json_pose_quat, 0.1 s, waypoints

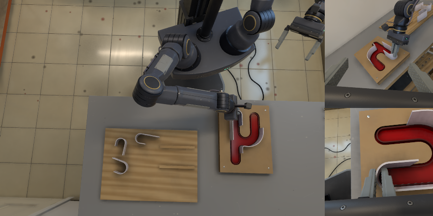R 421 -10 72, 18 52 -84, 94 -34 -1, 9. L 283 199 316, 62 -67 -41, -78 -47 -42, 110. Base. Camera 503 -416 1181, -18 6 -98, 31 95 0
{"right": {"position": [0.421, -0.010, 0.072], "rotation": [0.168, -0.786, -0.548, -0.233], "gripper": 0.009}, "left": {"position": [0.283, 0.199, 0.316], "rotation": [0.095, 0.668, -0.508, 0.535], "gripper": 0.110}, "base": [0.000, 0.000, 0.000]}

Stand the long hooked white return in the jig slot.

{"right": {"position": [0.421, -0.011, 0.068], "rotation": [0.167, -0.784, -0.549, -0.238], "gripper": 0.000}, "base": [0.001, 0.001, 0.000]}
